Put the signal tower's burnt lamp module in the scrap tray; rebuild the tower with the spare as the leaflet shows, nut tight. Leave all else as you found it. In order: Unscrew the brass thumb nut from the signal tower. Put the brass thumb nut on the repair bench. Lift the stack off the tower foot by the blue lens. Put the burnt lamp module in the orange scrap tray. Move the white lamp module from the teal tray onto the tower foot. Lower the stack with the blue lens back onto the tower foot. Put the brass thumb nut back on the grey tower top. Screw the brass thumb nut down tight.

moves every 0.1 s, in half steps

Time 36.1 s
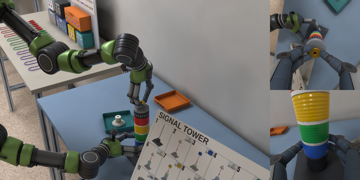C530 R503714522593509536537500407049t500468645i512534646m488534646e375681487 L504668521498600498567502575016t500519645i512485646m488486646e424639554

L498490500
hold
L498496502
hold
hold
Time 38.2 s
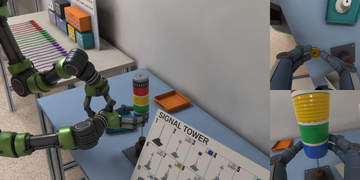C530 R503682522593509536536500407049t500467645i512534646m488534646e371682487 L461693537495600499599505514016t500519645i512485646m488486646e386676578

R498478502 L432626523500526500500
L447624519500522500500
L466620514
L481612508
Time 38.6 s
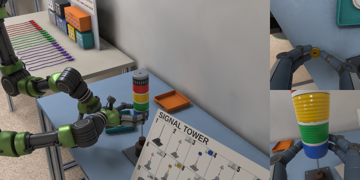C530 R503680522593509536536500407049t500468645i512534646m488534646e371682487 L453711539495600500600505503016t500519645i512485646m488485646e372681587

L491590505
L496568501
R498498502 L498544502
L498526502
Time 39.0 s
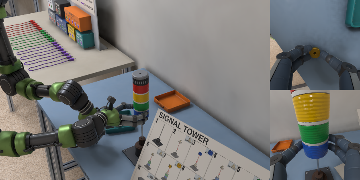C530 R503680522593509536536500407049t500467645i512534646m488534646e371682487 L452725540495600500600505502016t500519645i512485646m488485646e369682590

L498512502
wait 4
L498500500
hold
L500500500
hold
hold
R498492502 L498500500t500493498i500506498m500506498
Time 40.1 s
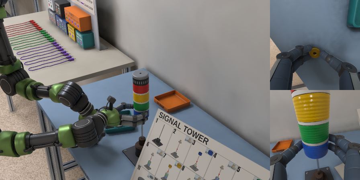C530 R503680522593509536536500407049t500468645i512534646m488534646e371682487 L453726540495600500600505502016t500519644i512485646m488485646e368682590

R498484502 Lt500501500i500501500m500501500
R498468502 Lt500502500i500499500m500499500
R498452502 Lt500503500i500497500m500497500
R498434502 Lt500503500i500496500m500496500
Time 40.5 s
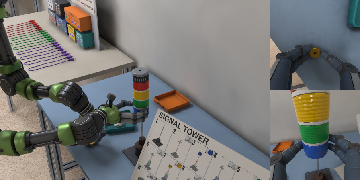C530 R503676522593509536537500407049t500468645i512534646m488534646e372682487 L453726540495600500600505502020t500521645i512484647m488484647e368682590

R498422500498500500500 L498498500t500508500i500489500m500489500
R493416489 L498490502t500520501i500482500m500482500
R487416476 L500478500498500498500t500525500i500482500m500482500
R476430452 L506460499495494495500t500516500
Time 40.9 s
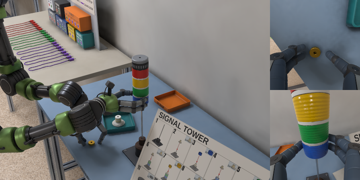C530 R502663520593509536537499407049t500467645i512534646m488534646e374681487 L453725540495600500600505502053t500538645i512468647m488468647e368682590

R468444433 L512444498491484493500t500502500
R462454420 L523432495485470490500
R461460414 L533426492480458485500t500495500
R459460414 L544426488476448483500
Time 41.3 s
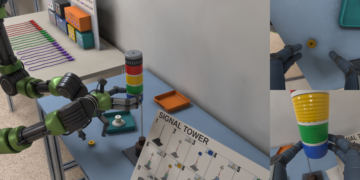C530 R498656510593509536537499407049t500467645i512534646m488534646e373681485 L455717539500600493599501512062t500541645i512462647m488462647e370681589

R461462414 L552428485474444480500t500499500
R461462416 L563436482472442480500
R464464421 L573444479472442480500
R467468431 L582454476472442480500
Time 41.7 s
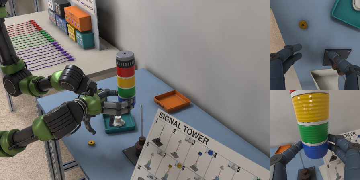C530 R492650496593509536537499407049t500467645i512534646m488534646e372681483 L465706536515597481590495543060t500539645i512462647m488462647e375680585

R473474444 L590460476472444480500
R479482459 L590466474473444478500
R485486474 L588470475474446480500
L582478475476452481500
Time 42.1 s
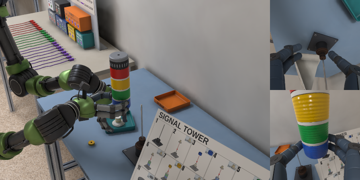C530 R487646486593509536537499407049t500467645i512534646m488534646e373681481 L482699531535590473568496573060t500539645i512462647m488462647e383677580

L576490476480458483500
L570510475483468488500
L560528476489476491500
L545534482493486495500
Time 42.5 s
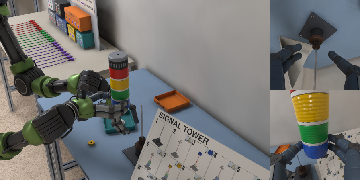C530 R487646485593509536536499407049t500467645i512534646m488534646e373681481 L495699526547584473551499586060t500539645i512462647m488462647e391673574

L528528488
L513516496
hold
hold
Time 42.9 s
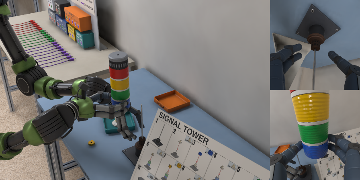C530 R487646485593509536536499407049t500467645i512534646m488534646e373681481 L499703524549583473548500588060t500539645i512462647m488462647e393672573

L498500502
hold
hold
L504506499t500495500i500505500m500505500
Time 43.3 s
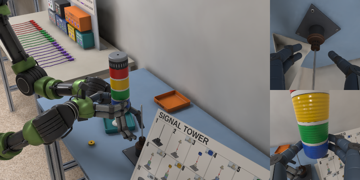C530 R487646485593509536536499407049t500467645i512534646m488534646e373681481 L499703524549583473548500588060t500539645i512462647m488462647e393672573

L508516497
L515528492t500495500i500505500m500505500
L519534490t500495500i500505500m500505500
L519534490t500495500i500505500m500505500
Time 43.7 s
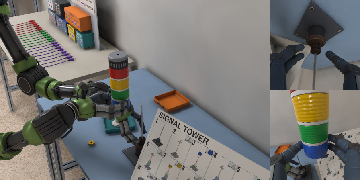C530 R487646485593509536536499407049t500467645i512534646m488534646e373681481 L502708523549583473548500588048t500533645i512468647m488468647e395671572

L517528492t500495500i500505500m500505500
L509518495t500495500i500505500m500505500
Lt500495500i500505500m500505500
Lt500495500i500505500m500505500
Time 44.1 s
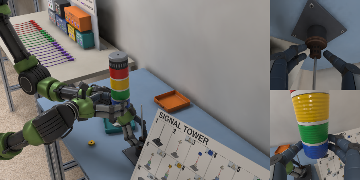C530 R487646485593509536536499407049t500467645i512534646m488534646e373681481 L504711522549583473548500588036t500527645i512474647m488474647e397670571

L498498502t500495500i500505500m500505500
Lt500495500i500505500m500505500
Lt500495500i500505500m500505500
Lt500495500i500505500m500505500
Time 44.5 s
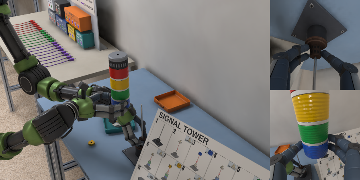C530 R487646485593509536536499407049t500467645i512534646m488534646e373681481 L504711522549583473548500588025t500522645i512479647m488480647e397669571

Lt500501500i500501500m500505500
Lt500501500m500505500
Lm500505500
Lm500505500
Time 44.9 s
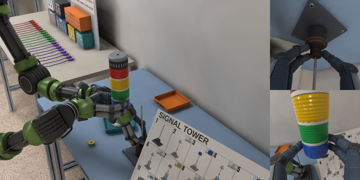C530 R487646485593509536536499407049t500467645i512534646m488534646e373681481 L504711522549583473548500588024t500523646i512479647m488485647e397669571

Lm500505500
Lt500496499i500503499m500502499
Lt500492497i500506498m500504497
Lm500504498
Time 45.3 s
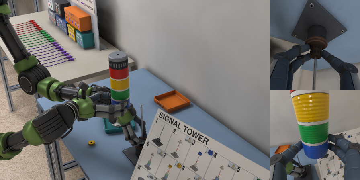C530 R487646485593509536536499407049t500467645i512534646m488534646e373681481 L504711522549583473548500588022t500522645i512480647m488486647e397669571

Lt500492497i500507498m500505498
Lt500491497m500508497
Lt500491497m500509497
hold
hold
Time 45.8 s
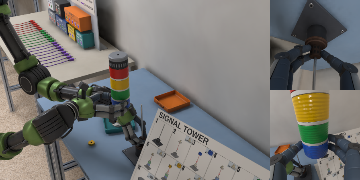C530 R487646485593509536537499407049t500467645i512534646m488534646e373681481 L504711522549583473548500588018t500520644i512483645m488487646e397669571

L498486502
L498474502t500489497i500505499
Rt500524494m500476493 L498448502t500488496i500506498m500510496
L496426501t500491498i500504499m500508497
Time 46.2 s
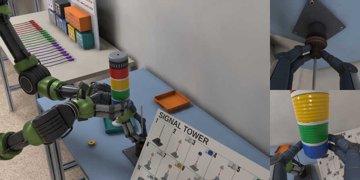C530 R487646485593509536537499407049t500467645i512534646m488533646e373681481 L504707522549583473548500588018t500520644i512483646m488486646e397669570

L496404501
L496392501
L498386502t500491497i500503499
L498384502
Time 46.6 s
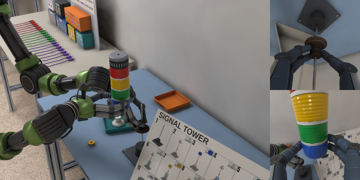C530 R487646485593509536537499407049t500466645i512533646m488533646e373681481 L504692522549583473548500588018t500520645i512483646m488487646e399668569

L498384502
L496384501
L496384501
L497386504
